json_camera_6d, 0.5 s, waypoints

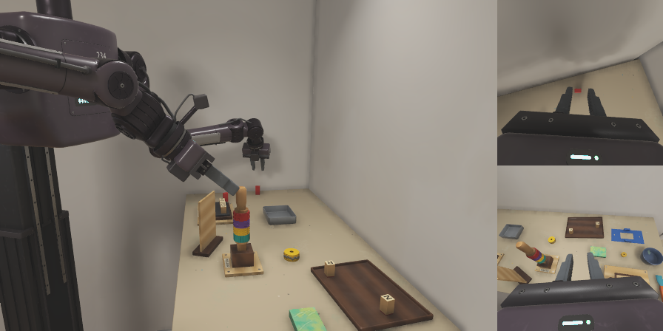R -38 38 653, 70 59 40, 35 21 -91, 27. L 42 7 1479, 10 72 68, 98 5 -20, 29. Base. Camera 475, 0 -97 -23
{"right": {"position": [-0.038, 0.038, 0.653], "rotation": [0.624, -0.779, 0.056, 0.347, 0.212, -0.913], "gripper": 0.027}, "left": {"position": [0.042, 0.007, 1.479], "rotation": [0.181, -0.688, 0.703, 0.978, 0.054, -0.200], "gripper": 0.029}, "base": [0.000, 0.000, 0.000]}

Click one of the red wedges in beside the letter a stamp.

{"right": {"position": [-0.038, 0.038, 0.653], "rotation": [0.624, -0.779, 0.055, 0.347, 0.213, -0.913], "gripper": 0.027}, "left": {"position": [0.039, 0.063, 1.503], "rotation": [0.109, -0.670, 0.734, 0.992, 0.024, -0.125], "gripper": 0.029}, "base": [0.000, 0.000, 0.000]}
